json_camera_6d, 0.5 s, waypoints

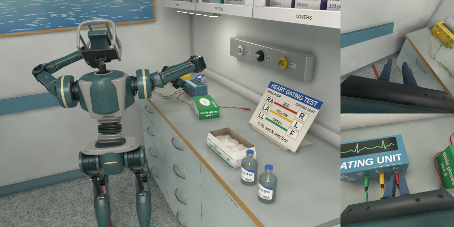R 126 -155 2065, 73 56 40, 33 23 -92, 11. L -474 -315 2110, 29 35 89, 94 8 -33, 28. Base. Camera 722, -6 -92 -39
{"right": {"position": [0.126, -0.155, 2.065], "rotation": [0.599, -0.800, 0.017, 0.327, 0.226, -0.918], "gripper": 0.011}, "left": {"position": [-0.474, -0.315, 2.110], "rotation": [0.188, -0.935, 0.302, 0.940, 0.082, -0.332], "gripper": 0.028}, "base": [0.000, 0.000, 0.000]}

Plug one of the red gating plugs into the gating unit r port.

{"right": {"position": [0.122, -0.153, 2.063], "rotation": [0.603, -0.797, 0.020, 0.328, 0.225, -0.918], "gripper": 0.000}, "left": {"position": [-0.474, -0.315, 2.110], "rotation": [0.188, -0.935, 0.302, 0.940, 0.082, -0.332], "gripper": 0.028}, "base": [0.000, 0.000, 0.001]}
